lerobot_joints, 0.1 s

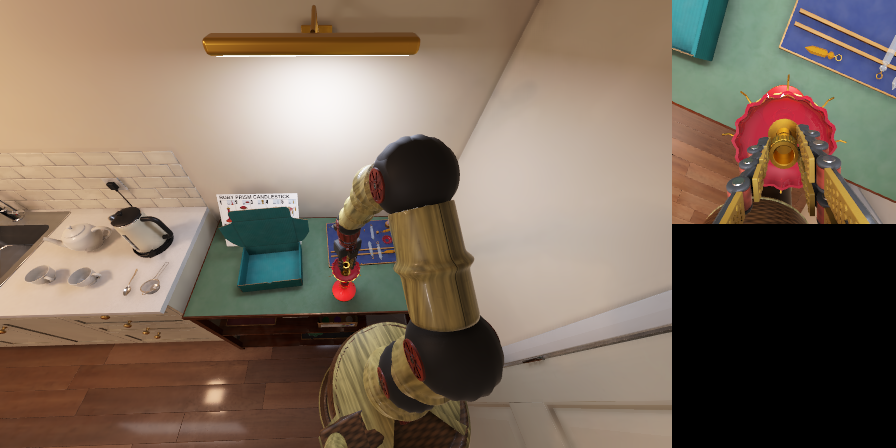R joints 7 2 40 111 1 26 166, 442 -45 256, 0 0 -100, 13 -99 0, 29. Torso joints 414. Base. Camera 47 164 1080, 58 -24 -78, -38 -93 0
{"j1.pos": 6.6, "j2.pos": 2.2, "j3.pos": 39.9, "j4.pos": 111.5, "j5.pos": 0.6, "j6.pos": 26.4, "j7.pos": 165.6, "grip.pos": 22, "t1.pos": 414.0, "forward.pos": 0.0, "left.pos": 0.0, "turn_left.pos": 0.0}

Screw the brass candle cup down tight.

{"j1.pos": 6.6, "j2.pos": 2.2, "j3.pos": 39.9, "j4.pos": 111.5, "j5.pos": 0.2, "j6.pos": 26.4, "j7.pos": 165.6, "grip.pos": 31, "t1.pos": 414.0, "forward.pos": 0.0, "left.pos": 0.0, "turn_left.pos": 0.0}
